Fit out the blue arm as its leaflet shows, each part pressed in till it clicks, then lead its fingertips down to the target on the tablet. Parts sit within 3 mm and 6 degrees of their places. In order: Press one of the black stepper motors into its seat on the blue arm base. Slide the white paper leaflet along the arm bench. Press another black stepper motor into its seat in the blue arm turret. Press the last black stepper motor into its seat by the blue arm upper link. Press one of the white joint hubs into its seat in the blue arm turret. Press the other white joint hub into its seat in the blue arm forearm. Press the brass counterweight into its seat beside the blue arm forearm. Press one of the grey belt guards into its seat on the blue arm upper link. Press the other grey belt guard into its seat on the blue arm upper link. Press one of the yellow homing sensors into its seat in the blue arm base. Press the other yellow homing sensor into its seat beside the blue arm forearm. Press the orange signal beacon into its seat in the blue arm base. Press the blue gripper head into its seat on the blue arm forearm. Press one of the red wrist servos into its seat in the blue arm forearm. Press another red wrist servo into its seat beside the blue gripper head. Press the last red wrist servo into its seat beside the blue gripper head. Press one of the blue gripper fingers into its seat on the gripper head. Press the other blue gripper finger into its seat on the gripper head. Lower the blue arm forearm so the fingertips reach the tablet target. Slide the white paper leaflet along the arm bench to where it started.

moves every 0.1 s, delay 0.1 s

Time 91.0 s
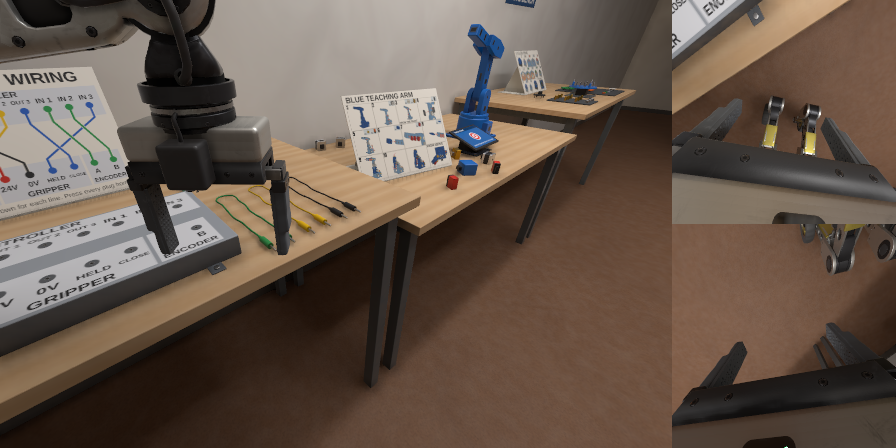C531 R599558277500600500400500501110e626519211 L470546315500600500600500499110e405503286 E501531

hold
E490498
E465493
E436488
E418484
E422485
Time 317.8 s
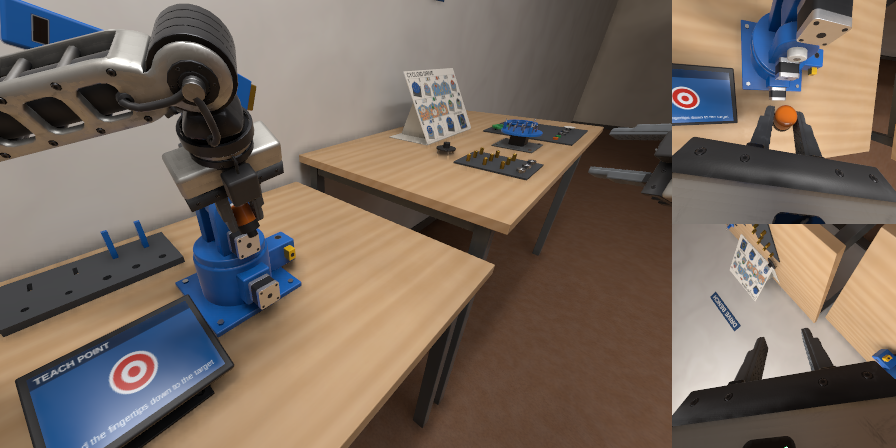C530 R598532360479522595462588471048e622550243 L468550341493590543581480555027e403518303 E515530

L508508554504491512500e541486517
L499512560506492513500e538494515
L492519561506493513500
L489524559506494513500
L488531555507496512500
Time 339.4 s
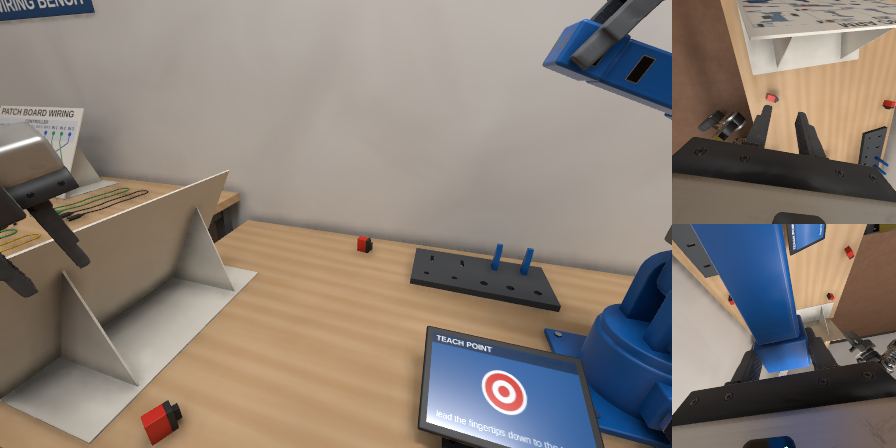C525 R565494346444581518471501404054e600498284 L431542311498595531562477575034e381516251 E490525

hold
hold
R498499501
hold
R500500500500500500500
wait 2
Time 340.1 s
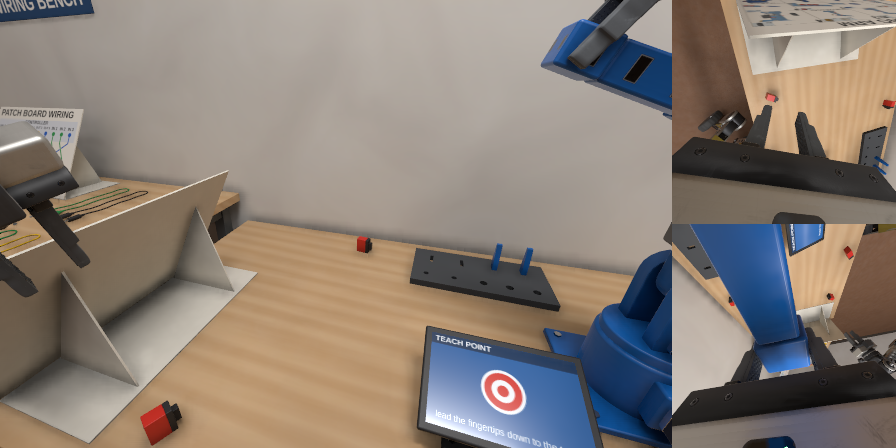C525 R564494347445582517470500405054e599498284 L431541311498595531562477575034e380516251 E490525

hold
R499500500500500500510
R499500500500500500508
R499500501 L499501500
R494497503 L500507499501498497500
R486494505 L501517498501495494500
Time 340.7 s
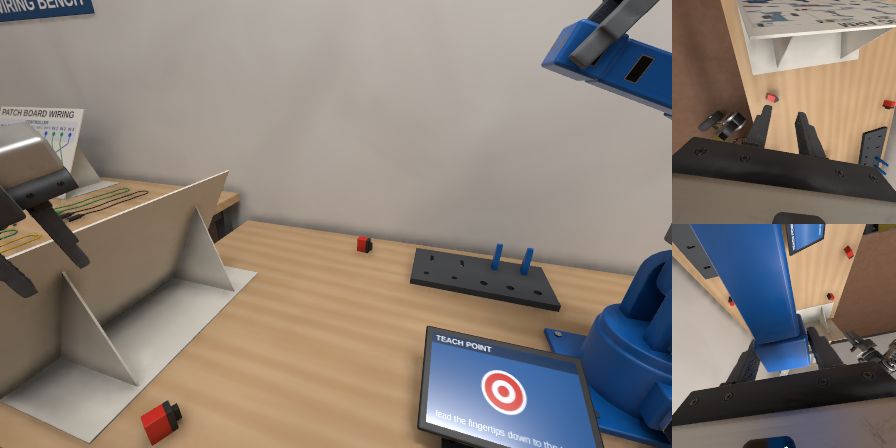C525 R564494347445582517470500405062e599498285 L431542311499595531561477575034e380516251 E490525

R480492506 L501528497501491488500
R479492506501499500500 L502534495502487481500
R477491505502498500500 L502536494502483476500
R475489503503497501500 L502535494501480474503
R472483493509493502500 L502533494499479473500
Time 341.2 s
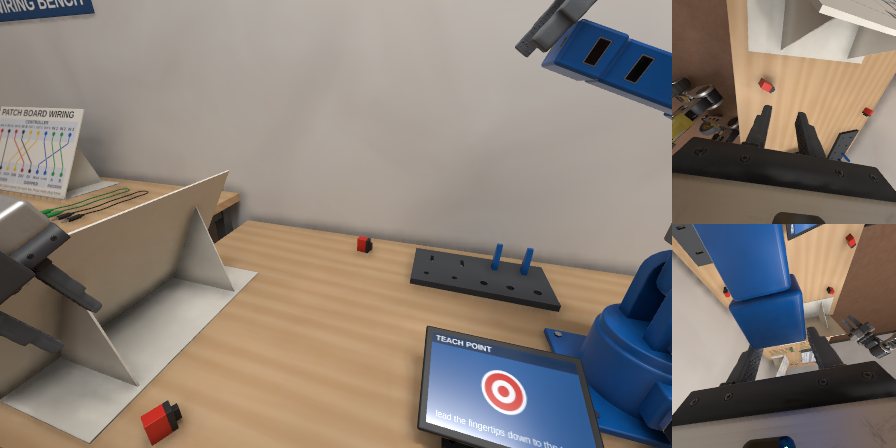C525 R553489350444581517472501404062e592495288 L432558309520591536533459585034e374527241 E490525

R469478481516487503500e510497490 L502531495497479472500
R470479472519486499500e515497485 L502528495496479472500
R472487472519489495500e514497485 L501527495495479473500
R480496481515495492500 L500526496495480473500
R488503491509500492500 L500526497494480473500
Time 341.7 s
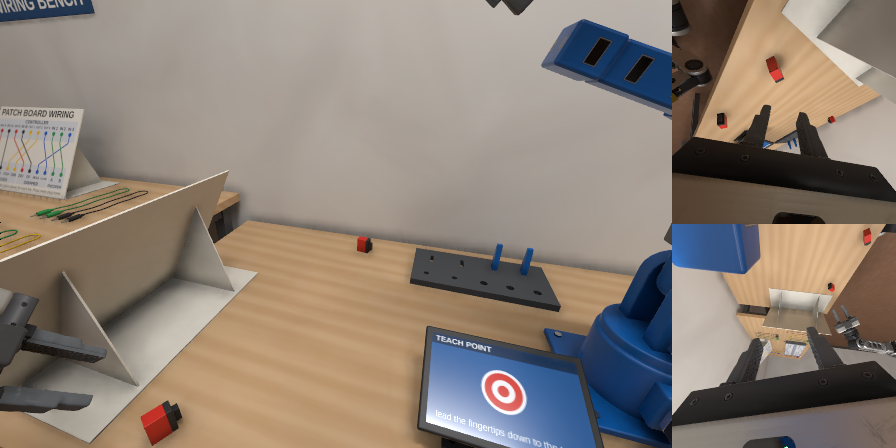C525 R538481339443577529492530405062e595493283 L433574306547576544476463590037e370536222 E490525

R494504499504502495500 L499526499494481473500
L500526500494481473500
L500525501495483476500
L501523503496486480500
L502521505498490487500
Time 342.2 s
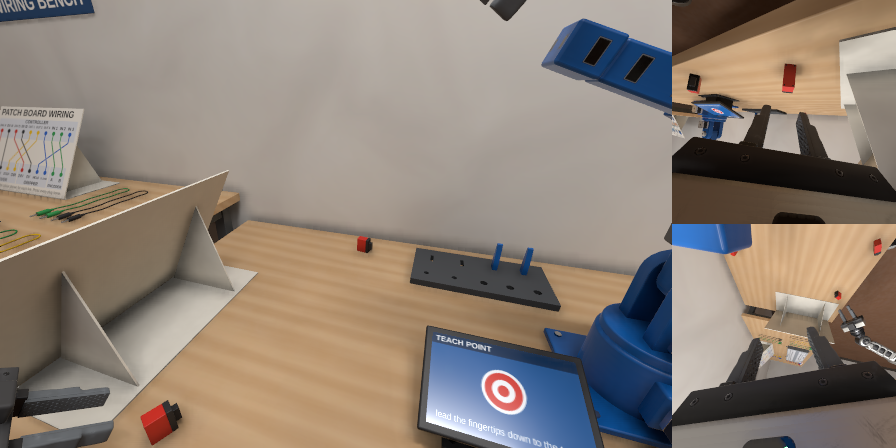C525 R536482338448578534492536407062e596492281 L433587306562555556437493577037e370539211 E490525

L504519506499495494500
L503512505500498498500
hold
hold
hold
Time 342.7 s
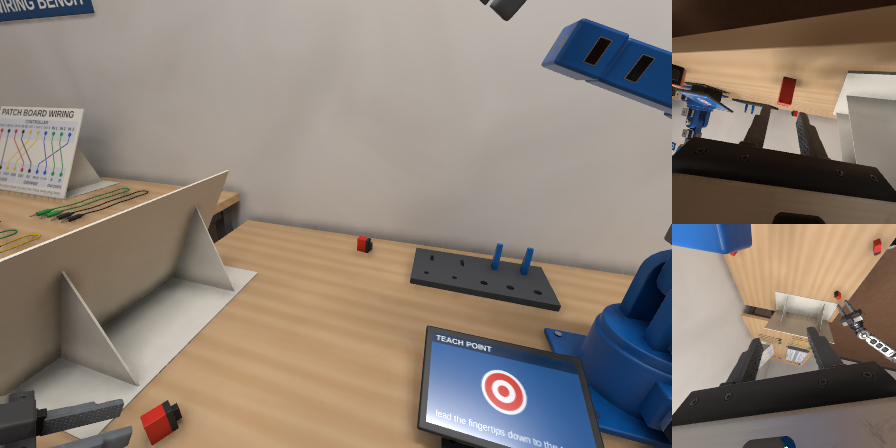C525 R536482338448578534492535407062e596492282 L434594308563550560431500572037e370541215 E490525

hold
hold
L501499500
hold
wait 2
L504506504
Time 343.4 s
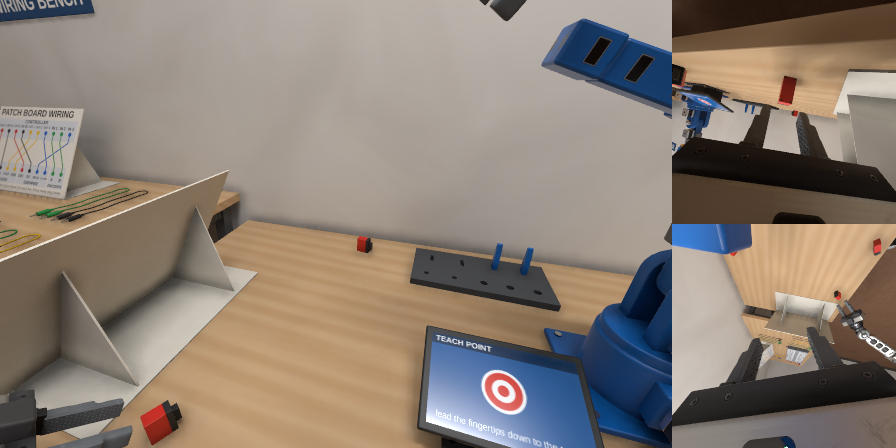C525 R536482338448578534492535407062e596492281 L434593308563550560431500572037e370540214 E490525

L508512508500501500500
R500500500 L512519511
L514522513
L513520512500500501500
L510515509
